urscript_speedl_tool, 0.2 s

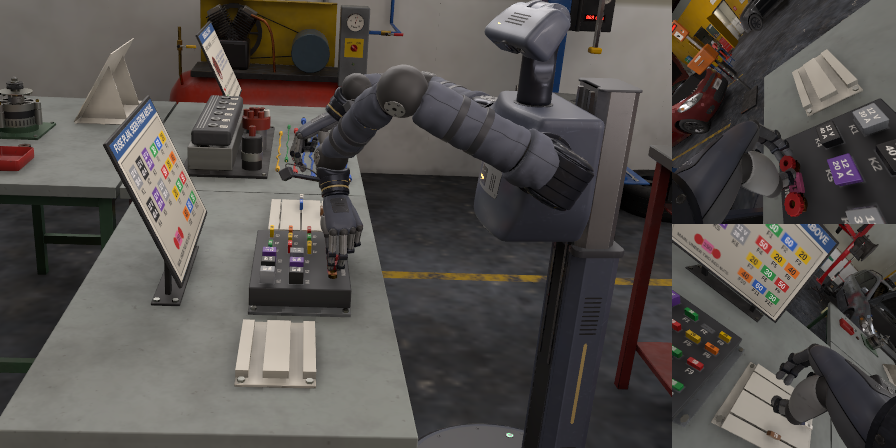R -36 571 1943, 0 100 0, -100 0 -4, 23, tips 14 28 124, 24 66 125, 6 65 125, -10 40 66, -22 39 60. L 24 668 1573, 0 100 0, -26 -1 96, 17, tips 15 -32 124, 24 -63 125, 6 -65 125, -10 -40 63, -21 -40 56. Base. Camera 1554, 2 35 94, 100 -5 0

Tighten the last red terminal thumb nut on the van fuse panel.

speedl(in_tool([0.000, 0.000, 0.000, 0.00, 0.00, 0.00]), a=5) # right
rq_move(195) # right
set_thumb([0.000, 0.000, 0.000]) # right
set_index([0.000, 0.000, 0.000]) # right
set_middle([0.000, 0.000, 0.000]) # right
set_ring([0.000, 0.000, 0.000]) # right
set_little([0.000, 0.000, 0.000]) # right
speedl(in_tool([-0.004, -0.006, 0.001, 0.02, -0.02, 1.28]), a=5) # left
rq_move(250) # left
set_thumb([0.002, -0.015, -0.004]) # left
set_index([0.000, 0.005, 0.000]) # left
set_middle([0.000, 0.000, 0.000]) # left
set_ring([0.000, 0.000, -0.006]) # left
set_little([0.000, 0.003, -0.007]) # left
set_base([0.000, 0.000, 0.00])
